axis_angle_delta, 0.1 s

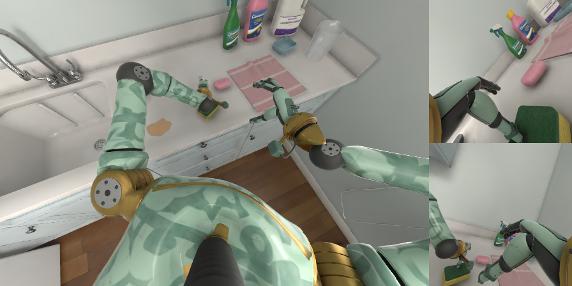R 380 11 256, 27 66 -70, 82 22 52, 80, tips 12 -7 104, 18 85 105, 3 86 105. L 526 232 56, 34 21 -92, -79 -47 -40, 81, tips 13 11 103, 18 -89 104, 3 -90 105. Camera 111 22 565, 36 14 -92, 36 -93 0

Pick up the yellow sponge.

right position: 0.7 -1.3 -3.1; rotation: -0.79 -0.30 0.54 8.3; gripper: 8.0; thumb: 0.0 0.0 0.0; index: 0.0 0.0 0.0; middle: 0.0 0.0 0.0
left position: -1.0 -3.1 0.0; rotation: -0.62 0.78 0.00 1.6; thumb: 0.2 0.2 -0.1; middle: 0.0 0.0 0.0
